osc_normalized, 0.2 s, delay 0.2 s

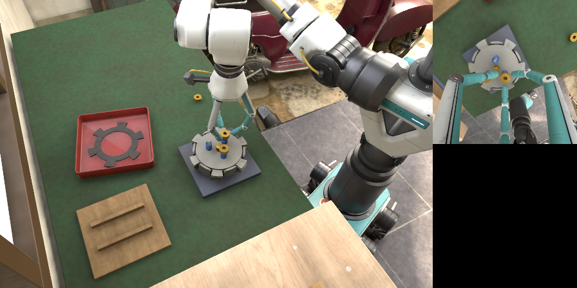R 413 -301 114, 0 0 -100, -98 -18 0, 32, tips 0 -23 199, 19 11 200, -19 11 200. Camera 817 47 787, -43 -40 -81, -70 72 2

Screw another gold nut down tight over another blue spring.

[0.004, -0.003, -0.002, -0.003, 0.001, 0.707, 0.63, 0.000, 0.000, 0.000, 0.000, 0.000, 0.000, 0.000, 0.000, 0.000]
